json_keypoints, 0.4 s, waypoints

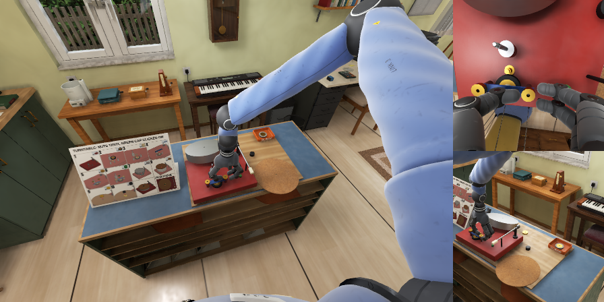R 661 -70 951, 1 4 -100, 21 -98 -4, 28, tips 0 -26 158, 15 24 161, -15 24 160. Base. Head -7 46. Camera 138 -15 1686, 69 -8 -72, -12 -99 0
{"arm": {"points": [660.1, -74.5, 1070.5, 656.3, -46.3, 951.5, 666.5, -92.9, 949.7], "thumb": [0.0, -26.0, 158.2], "index": [15.2, 24.0, 160.6], "middle": [-15.2, 24.4, 160.3]}, "base": [0.0, 0.0, 0.000], "head": [-0.118, 0.800]}

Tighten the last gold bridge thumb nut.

{"arm": {"points": [660.6, -74.9, 1071.1, 641.0, -57.6, 951.5, 682.3, -82.4, 950.9], "thumb": [0.0, -25.1, 158.3], "index": [15.2, 24.1, 160.5], "middle": [-15.2, 24.6, 160.1]}, "base": [0.1, -0.1, 0.000]}
